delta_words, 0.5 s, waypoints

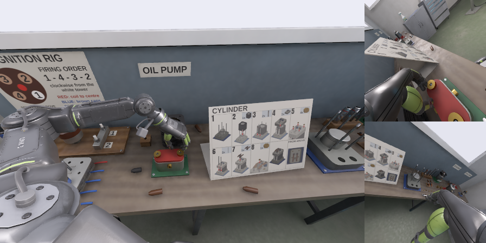R 575 202 0, 0 100 -1, 47 1 89, 96, tips 15 -12 123, 21 106 124, 4 106 125, -13 107 122, -28 104 102. L -23 470 360, 1 100 0, -99 1 10, 29, tips 17 -26 124, 21 -73 126, 7 -67 126, -10 -40 66, -22 -39 59. Base. Head 28 42. Camera 573, 0 67 74, 100 0 0

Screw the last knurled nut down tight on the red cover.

R up 1 near 6 tipaway 0 L right 18 down 1 near 23 tipnear 1 cw 1 close 4t498500500i502506500m500500500r500500499l500500500 B500500501
